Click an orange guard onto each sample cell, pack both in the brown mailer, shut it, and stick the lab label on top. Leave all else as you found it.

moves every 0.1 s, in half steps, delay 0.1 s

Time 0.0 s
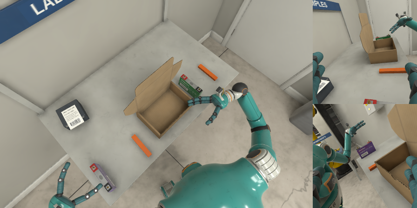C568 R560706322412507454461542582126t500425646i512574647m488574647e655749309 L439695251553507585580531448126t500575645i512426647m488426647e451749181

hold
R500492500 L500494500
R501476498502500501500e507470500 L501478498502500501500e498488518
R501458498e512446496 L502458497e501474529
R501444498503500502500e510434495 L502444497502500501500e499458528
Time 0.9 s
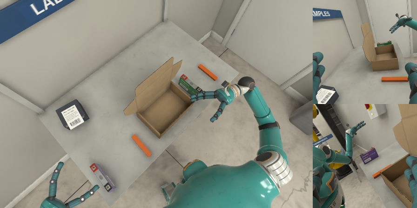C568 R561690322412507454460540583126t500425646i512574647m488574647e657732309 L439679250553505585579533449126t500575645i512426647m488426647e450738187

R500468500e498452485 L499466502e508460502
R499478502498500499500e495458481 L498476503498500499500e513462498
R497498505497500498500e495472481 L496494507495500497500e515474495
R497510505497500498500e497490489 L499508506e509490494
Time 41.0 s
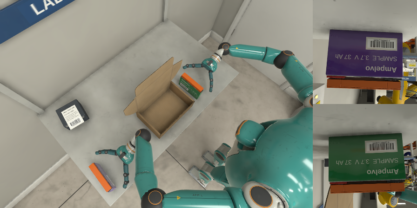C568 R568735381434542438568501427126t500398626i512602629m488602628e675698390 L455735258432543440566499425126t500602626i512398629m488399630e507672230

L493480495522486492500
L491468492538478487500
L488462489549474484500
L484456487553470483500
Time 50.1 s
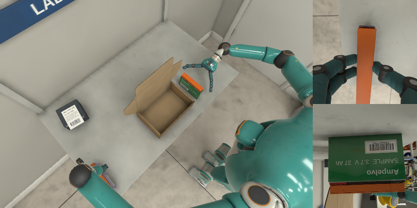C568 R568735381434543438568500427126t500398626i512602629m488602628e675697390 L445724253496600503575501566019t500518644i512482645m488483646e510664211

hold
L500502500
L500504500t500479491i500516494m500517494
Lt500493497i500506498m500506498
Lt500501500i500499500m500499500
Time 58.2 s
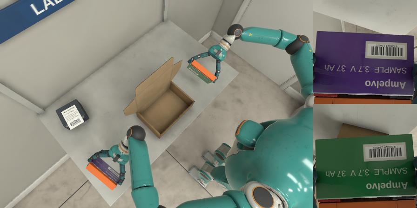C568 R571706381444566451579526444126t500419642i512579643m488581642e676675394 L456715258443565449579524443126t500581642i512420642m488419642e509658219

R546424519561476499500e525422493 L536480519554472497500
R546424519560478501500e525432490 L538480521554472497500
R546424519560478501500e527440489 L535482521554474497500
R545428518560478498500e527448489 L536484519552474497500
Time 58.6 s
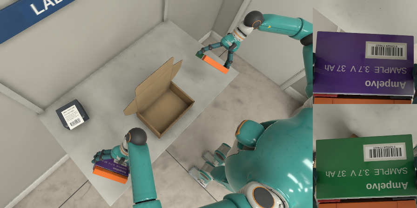C568 R581690385450583477586545475126t500419642i512580643m488581642e682659393 L464711263453583469588540474126t500581642i512420642m488419642e511654211

R544428516560478498500t500527508i500475508e526452487 L535484518554472497500t500471508i500523507
R544428516560478498500e529456485 L535484518554472497500
R544430516560478501500e532460482 L534488516554474497500
R544430516560478501500 L535488518554474497500
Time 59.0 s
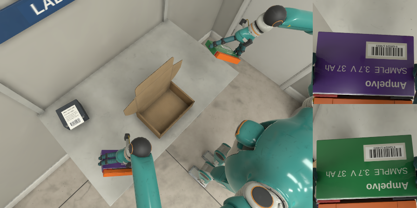C568 R590676390452588508588547511126t500419642i512580643m488581641e688648390 L471709268458591495590542510126t500582641i512421642m488420642e515651200

R545434515560478498500i500473508m500478508 L537492517554474497500
R544434516560478498500 L535490518556474499500
R544434516560478501500 L534492516554474497500
R544434516560478501500 L534492516554474497500
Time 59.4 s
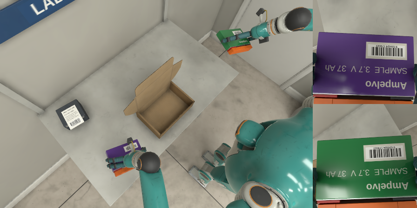C568 R599662394449577537583533545126t500419642i512580643m488581641e697642386 L478708272457587523585530543126t500582641i512421643m488420642e522648189

R543436514558480499500 L534492516553474498500
R540438514556480499500 L534494516550474498500
R536450512548482499500 L528496513543480499500
R528462509536486499500 L522496508533486499500
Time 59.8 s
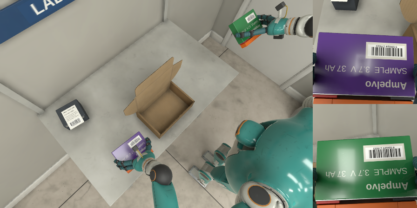C568 R608648398442557558574508566126t500419641i512579643m488581642e709640380 L485707277452575546575508566126t500581641i512421643m488420642e529645181

R515478503518494501500 L513494503517492499500
L506496501
L500498500502500499500
L500496500
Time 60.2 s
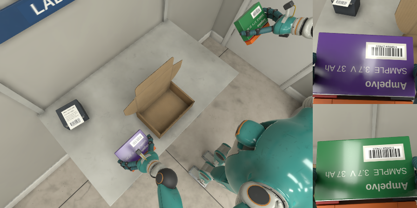C568 R610645399439549562571500570126t500418641i512579643m488580642e715640376 L487707278450570551571500570126t500581641i512421642m488420642e532644179

hold
hold
hold
hold
R503496500 L503496497
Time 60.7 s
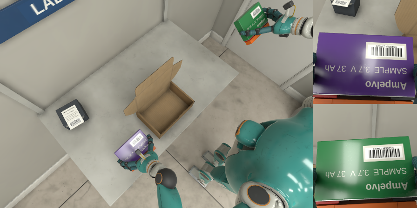C568 R610645399439550562572500570126t500418641i512579643m488580642e715640377 L487707278450570551571500570126t500581641i512421642m488420642e532644179

hold
hold
R503496497
hold
Rt500526508i500474507m500480507 B501502500
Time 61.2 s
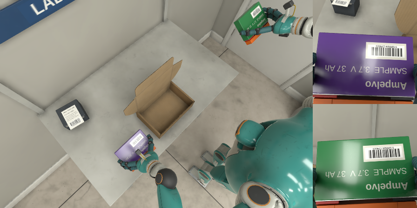C568 R610645399439550562572500570126t500418641i512579643m488580642e715640376 L487707278450570551571500570126t500581641i512421642m488420642e532644178

B505507500
B509514500
B514522501
B518528501
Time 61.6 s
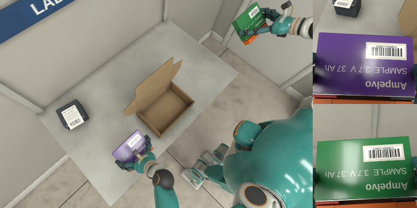C568 R606644398439549562572500570126t500418641i512578643m488580642e712640376 L483707277450570551571500570126t500581641i512421642m488420642e528644178

B520531501
B521532500
B521532500
B519530500
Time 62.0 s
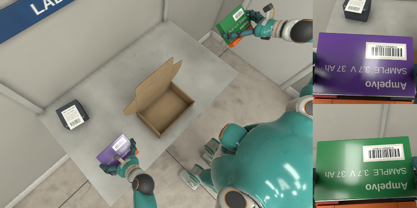C568 R589645395439550562571500570126t500418641i512578643m488580642e696640373 L466707273450570551571500570126t500581641i512421642m488420642e514644175

B516525501
B513520501
Li500524508 B508513500
hold
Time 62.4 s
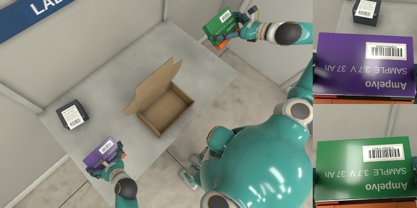C568 R577644392439550562571500570126t500418641i512578643m488580642e683640370 L454707271450570551571499570126t500581641i512421642m488420642e501644172

hold
hold
hold
hold
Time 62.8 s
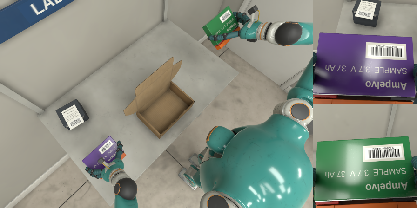C568 R578644392439549562571500570126t500418641i512578643m488580642e682640370 L455707271450570551571500570126t500581641i512421643m488420642e499644171

hold
hold
Ri500473507
hold
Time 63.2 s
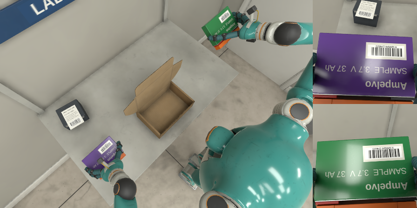C568 R577645392439550562571500570126t500418641i512578643m488580642e682640370 L454707271450570551571499570126t500581641i512421643m488420642e499644171

hold
R490514485497500497500
R481534469494500492500
R468558454490500490500
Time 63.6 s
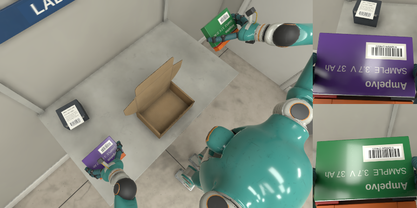C568 R575647390440552561571500570126t500418641i512578643m488580642e681640371 L454707271450570551571500570126t500581641i512421643m488420642e499644171

R461572444487500487500
R454584437485500484500m500482506
R450586435485498484500
R449586433485498484500e395514533
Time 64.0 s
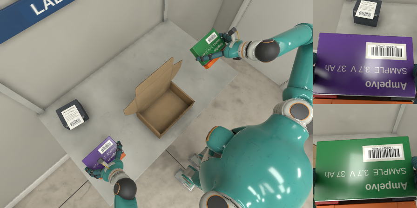C568 R566664378446563555571500570126t500418641i512578643m488580642e666642379 L454707271450570551571500570126t500581641i512421643m488420642e499644171

R450586432485500484500e390516526
R450586432483500485500e389522518
R452588434482498484500e391532511
R450584435483498483500e392536502
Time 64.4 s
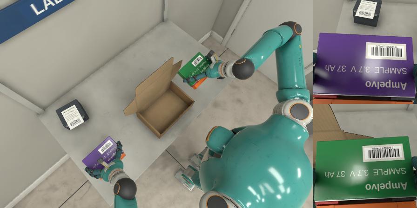C568 R555685364454576546571500570126t500418641i512578644m488579642e641646385 L454707271450570551571500570126t500581641i512421643m488420642e499644171

R449586433485498484500e393540494
R443582433486498486500e396540486
R437574435487500487500e397542477
R427554441491500492500e401534469
